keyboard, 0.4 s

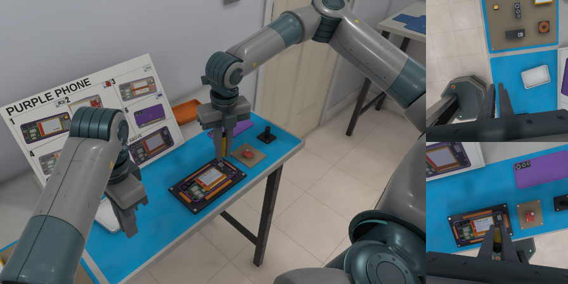R 29 613 655, 0 100 0, 93 0 37, 14. L -172 570 383, 0 100 0, -70 0 71, 9. Base. Camera 1545, 0 66 75, 100 0 0

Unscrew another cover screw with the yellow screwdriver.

R> e51 x14
